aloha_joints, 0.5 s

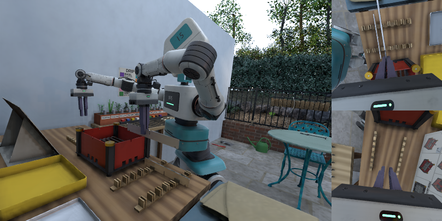R joints 104 26 -105 24 -70 102 -122, 608 -361 169, -7 12 -99, 86 51 0, 16. L joints 127 39 -103 122 -59 90 17, 324 151 189, -4 8 -100, 87 49 0, 4. Torso joints 289. Base. Camera 500 822 387, -37 -92 -14, -93 36 7
[2.221, 0.674, -1.803, 2.121, -1.022, 1.568, 0.300, 0.03, 1.816, 0.450, -1.827, 0.418, -1.230, 1.786, -2.124, 0.12, 0.289, 0.000, 0.000, 0.000]

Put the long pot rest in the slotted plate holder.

[2.146, 0.894, -1.890, 2.368, -1.190, 1.523, 0.315, 0.00, 1.815, 0.454, -1.827, 0.428, -1.230, 1.782, -2.120, 0.12, 0.291, 0.000, 0.000, 0.000]
